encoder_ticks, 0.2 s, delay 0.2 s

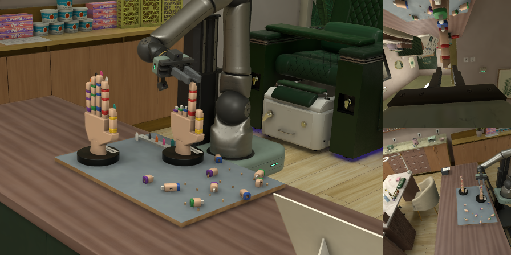R joints 72 -7 -28 129 76 84 57, 189 -340 263, 97 -13 -20, 13 99 -1, 26. Torso joints 318. Base. Camera 1429 -1541 670, -68 66 -30, 69 72 3
2868,1965,1730,3518,2918,3003,2701,26,318,0,0,2048

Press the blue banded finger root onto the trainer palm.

2864,1947,1734,3497,2912,3000,2739,26,318,0,0,2048
